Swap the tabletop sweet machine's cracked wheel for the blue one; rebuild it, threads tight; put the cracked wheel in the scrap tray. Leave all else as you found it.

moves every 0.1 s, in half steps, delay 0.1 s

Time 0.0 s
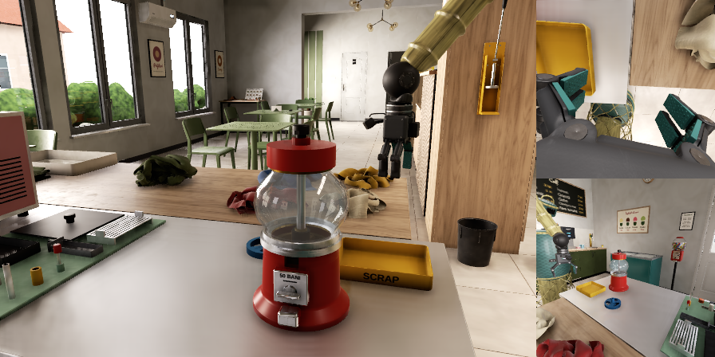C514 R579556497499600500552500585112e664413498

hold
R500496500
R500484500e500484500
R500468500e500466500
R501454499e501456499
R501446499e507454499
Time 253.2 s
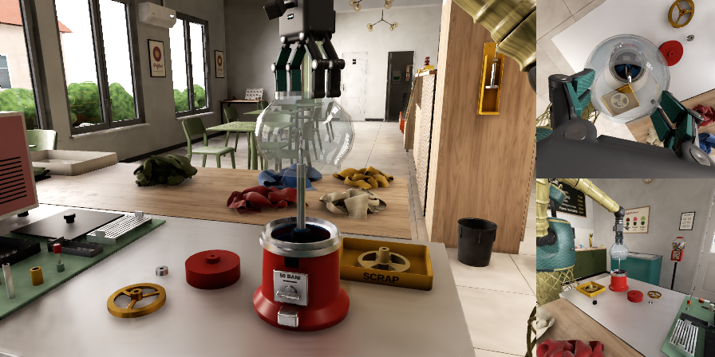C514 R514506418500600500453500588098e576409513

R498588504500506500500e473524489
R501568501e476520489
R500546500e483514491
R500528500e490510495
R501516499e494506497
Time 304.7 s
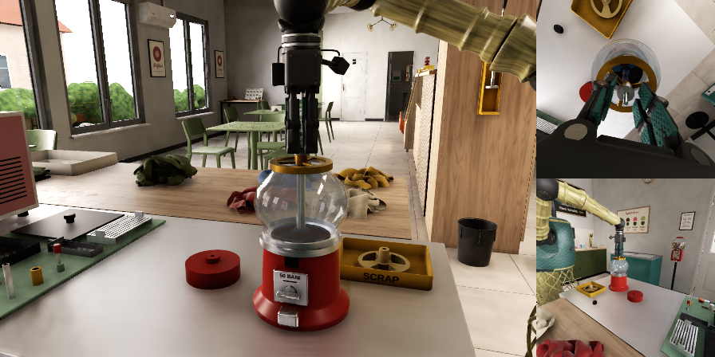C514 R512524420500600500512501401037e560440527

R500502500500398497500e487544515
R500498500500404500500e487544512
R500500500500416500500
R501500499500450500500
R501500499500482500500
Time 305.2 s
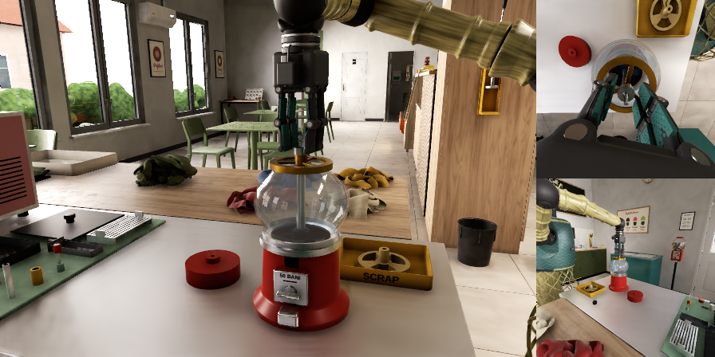C514 R512524420500600500586500449037e557450530

R501500499
hold
R500500500500502500475
hold
hold
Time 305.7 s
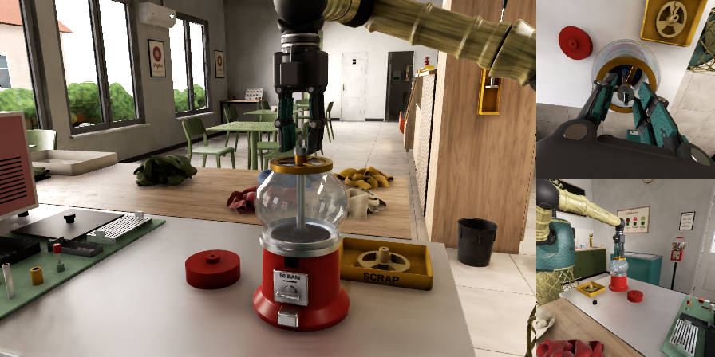C514 R512524420500600500589500455037e557450530

hold
R500498500500510500500
R500500500500548500500e501494499
R500500500500586500500
R500500500501604501500e507476493
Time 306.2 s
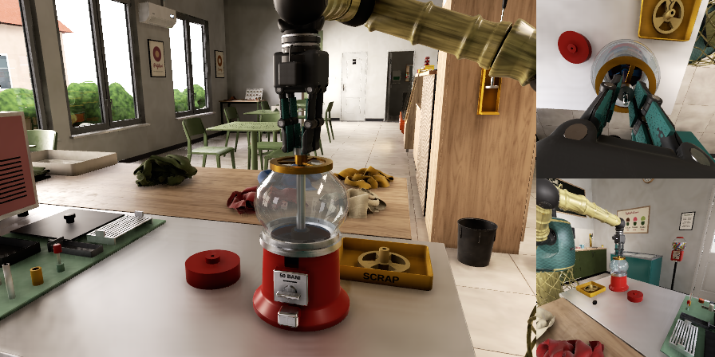C514 R512524419500600500582500442023e557449530

R501500499501606501500
R501500499501606501500e507474490
R501500499501606501500
R500500500500606500500e509470489
R501500499500606500500
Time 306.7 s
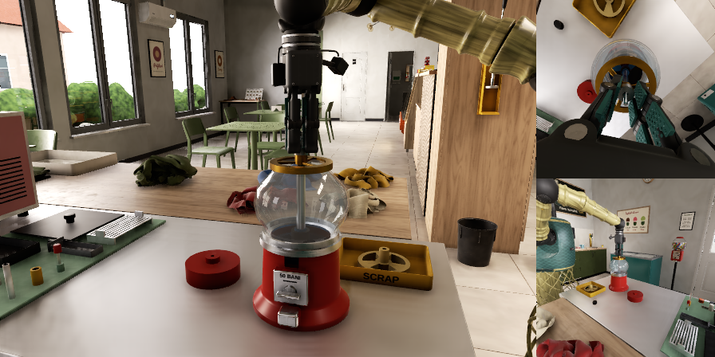C514 R512524419500600500497500400023e559442528

R501500499500606500500e509470486
R501500499501606499500
R501500499501606499500e510468482
R501500499503606500500
R501500499503606500500e512466481
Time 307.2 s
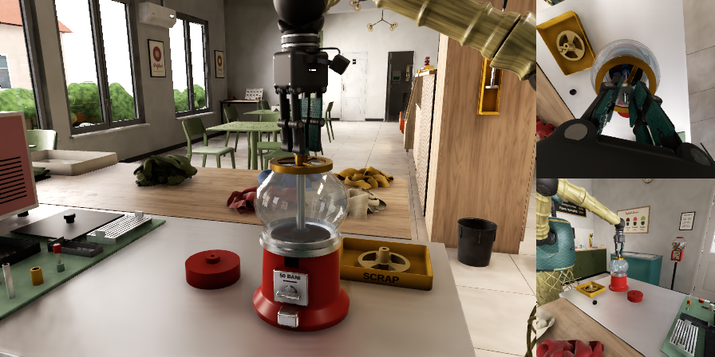C514 R512524419500600500415500448023e562433524

R501500499501606501500
R501500499500606500500e515462478
R501500499500608500500
R501500499500610500500e518458469
R501500499503610500500
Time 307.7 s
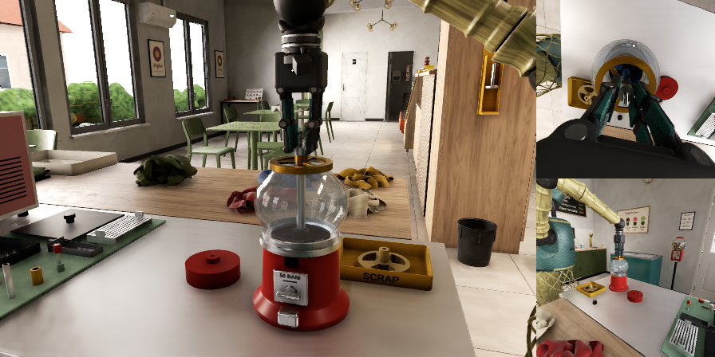C514 R512524419500600500410500544023e566423518

R501500499501610499500e521454461
R501500499500612500500e521454458
R501500499501612501500e524452453
R501500499503610500500
R501500499503610500500e529450440
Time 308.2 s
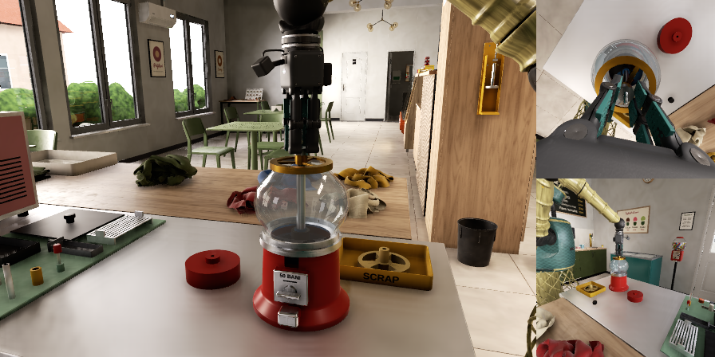C514 R512524419500600500493500600023e572410507

R501500499503612500500
R501500499501612501500e533452430
R501500499503610500500
R501500499503610500500e533456422
R501500499503610500500
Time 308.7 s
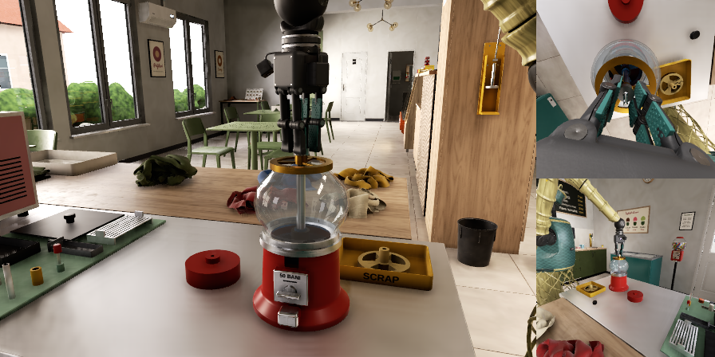C514 R512524419500600500582500557023e581397490

R501500499501612501500e536464413
R501500499501612501500
R501500499501600501500
R501500499501570501500e522486441
R501500499500474500500
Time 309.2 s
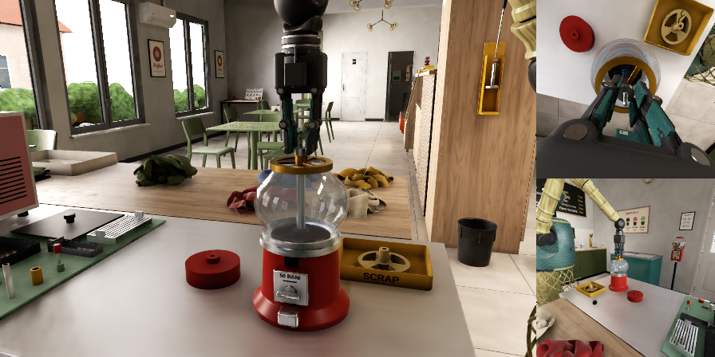C514 R512524419500600500593500462023e590389468

hold
R500500500
hold
hold
R501500499500498500525
